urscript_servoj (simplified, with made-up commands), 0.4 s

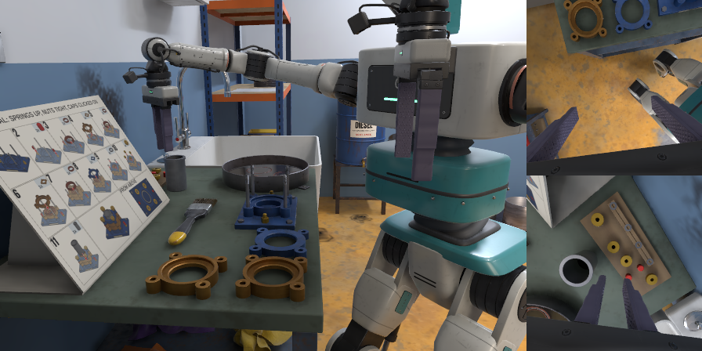R joints 117 68 -109 68 -85 100 -10, 462 -555 110, -2 -3 -100, 14 -99 2, 30. L joints 121 46 -87 122 122 -99 39, 320 163 187, 1 0 -100, -64 -77 -1, 128. Torso joints 304. Base. Camera 808 548 331, -50 -82 -27, -85 52 -2
right: servoj([2.0337, 1.1935, -1.9071, 1.1938, -1.4798, 1.7400, -0.1682])
right: rq_move(195)
left: servoj([2.1134, 0.7974, -1.5246, 2.1279, 2.1223, -1.7302, 0.6853])
left: rq_move(0)
set_torso([0.304])
set_base([0.000, 0.000, 0.0000])

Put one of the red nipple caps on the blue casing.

right: servoj([1.9630, 1.2350, -1.9821, 1.1040, -1.4455, 1.5955, -0.2073])
left: servoj([2.1126, 0.7990, -1.5253, 2.1305, 2.1211, -1.7294, 0.6857])
set_base([0.000, 0.000, -0.0004])
